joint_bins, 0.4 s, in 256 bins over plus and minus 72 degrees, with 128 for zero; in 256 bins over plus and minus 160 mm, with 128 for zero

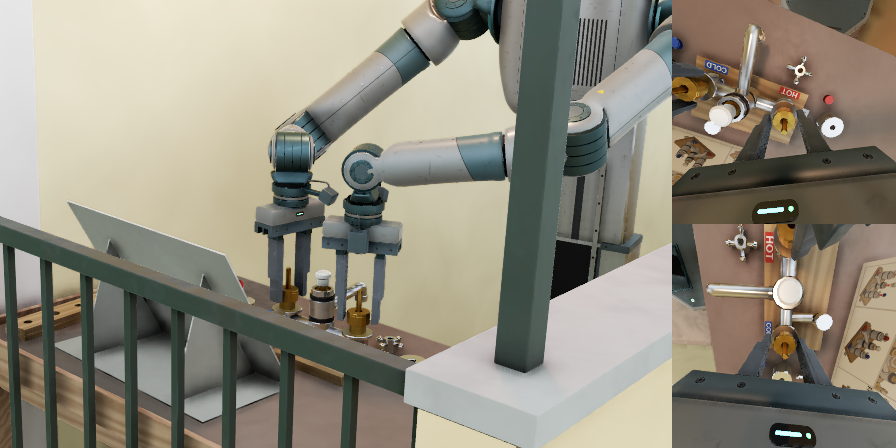R joints 28 41 -34 100 -131 101 139, 552 -345 91, 0 0 -100, 96 -27 0, 48. L joints 66 -11 -91 58 -112 80 89, 582 -183 92, 0 0 -100, -30 95 0, 48. Torso joints 897. Base. Camera 2038 576 701, -84 -47 -26, -50 87 4

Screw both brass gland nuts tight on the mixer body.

137 136 111 128 137 119 53 96 124 128 135 129 120 132 200 96 128 128 128 128
